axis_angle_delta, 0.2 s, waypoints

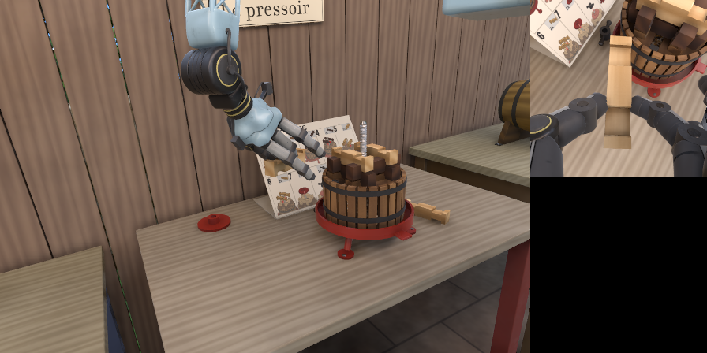R 542 -47 288, -5 -64 -77, -100 9 0, 21, tips 0 -23 175, 30 95 176, 0 21 177, -30 94 176. Camera 120 602 525, 55 -76 -34, -83 -55 -9

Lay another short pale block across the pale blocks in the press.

position: -4.4 -3.0 2.0; rotation: -0.02 0.08 -1.00 8.6; gripper: 0.6; thumb: 0.0 2.7 -1.2; index: 0.0 0.0 0.0; middle: 0.0 -4.1 -2.2; ring: 0.0 0.0 0.0
